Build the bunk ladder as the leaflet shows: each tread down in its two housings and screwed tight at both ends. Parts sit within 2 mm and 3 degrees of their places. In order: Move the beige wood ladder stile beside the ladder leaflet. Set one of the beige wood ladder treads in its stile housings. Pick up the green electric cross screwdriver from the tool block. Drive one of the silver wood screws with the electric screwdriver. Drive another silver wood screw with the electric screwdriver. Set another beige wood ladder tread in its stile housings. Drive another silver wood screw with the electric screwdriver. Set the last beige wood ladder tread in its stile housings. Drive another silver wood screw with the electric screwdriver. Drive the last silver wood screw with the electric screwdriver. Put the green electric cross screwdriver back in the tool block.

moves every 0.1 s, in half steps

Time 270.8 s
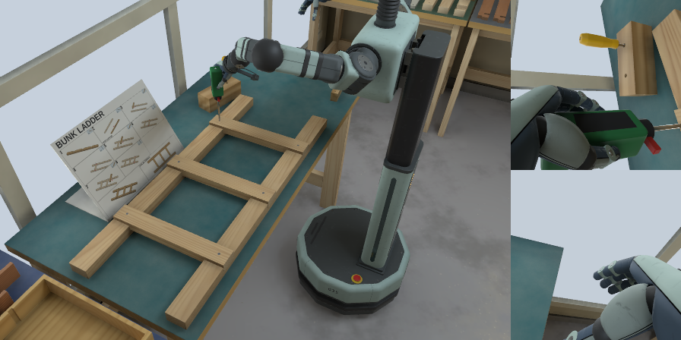C543 R556719751463589472438499579078t512494604i518584605m503584606r490585603e649677711 L464724608453588497518506402036t510480605i521432606m503432607r488407601e508652525

L502504496t506463484
Lt507463484
L502504496
hold
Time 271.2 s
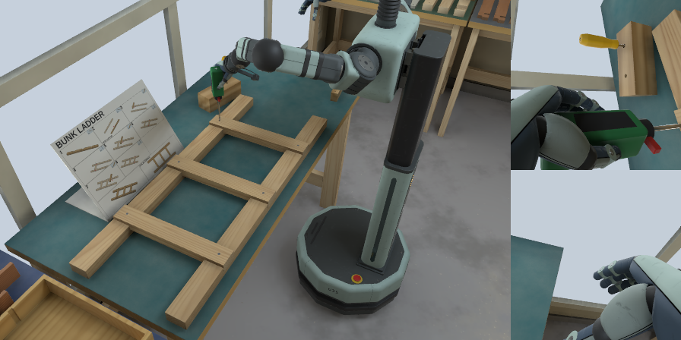C543 R556719751463589472438499579078t512494604i518584605m503584606r490585603e649676711 L464724608453588497518506402036t512480605i521432606m503432607r488407601e508652525

Lt505462483
L502506496500500500500t504462483
hold
hold
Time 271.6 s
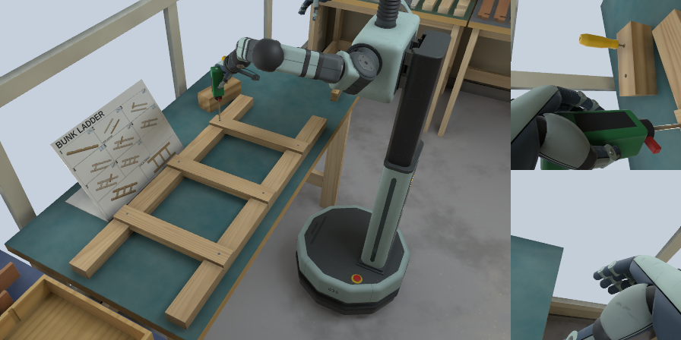C543 R556719751463589472438499579078t512494604i518584605m503584606r490585603e649676711 L464724608453588497518506402036t511480605i521432606m503432607r488407601e508652525

hold
L500504496
hold
hold
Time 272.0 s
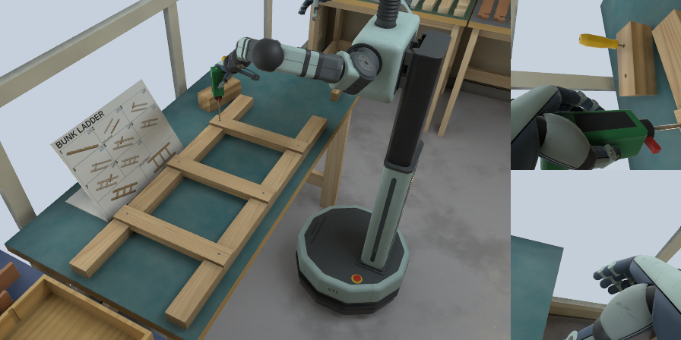C543 R556719751463589472438499579078t512494604i518584605m503584606r490585603e649676711 L464724608453588496518506402036t511480605i521432606m503432607r488407601e508652525

L500506496
L500508496
L500510496
hold
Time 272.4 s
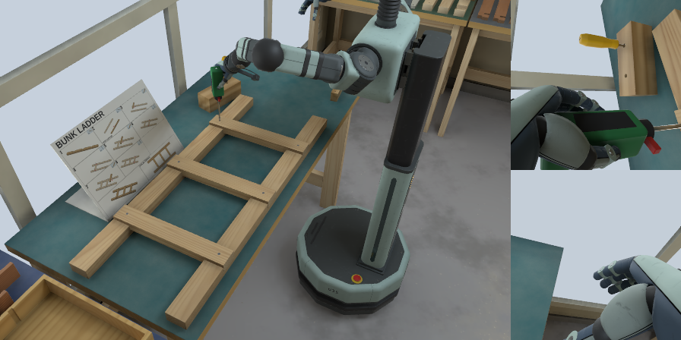C543 R556719751463589472438499579078t512494604i518584605m503584606r490585603e649676711 L464724609453588497518506402036t511480605i521432606m503432607r488407601e508652525

L500512494
L500514494
Lt506462483
hold
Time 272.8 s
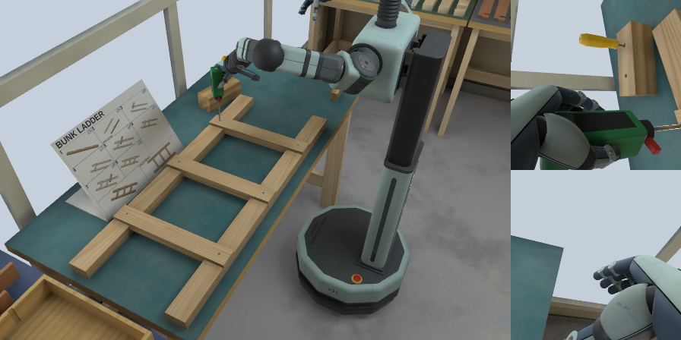C543 R556719751463589472438499579078t512494604i518584605m503584606r490585603e649676711 L464725609453588497518506402036t511480605i521432606m503432607r488406600e508652525

L500514496
hold
Lt505462483
L500514494
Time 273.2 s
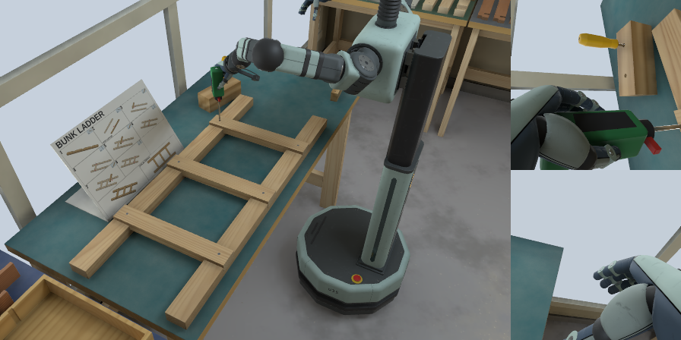C543 R556719751463589472438499579078t512494604i518584605m503584606r490585603e649676711 L464725609453588496518506402036t511480605i521432606m503432607r488406600e508652526

hold
hold
hold
hold
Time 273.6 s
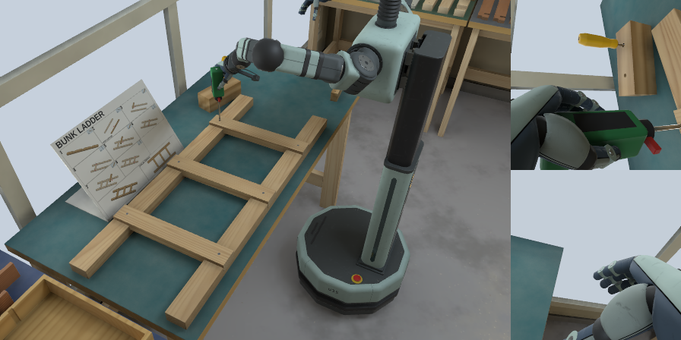C543 R556719751463589472438499579078t512494604i518584605m503584606r490585603e649676711 L464725609453588496518506402036t511480605i521432606m503432607r488406600e508652526

hold
hold
L502514494
hold
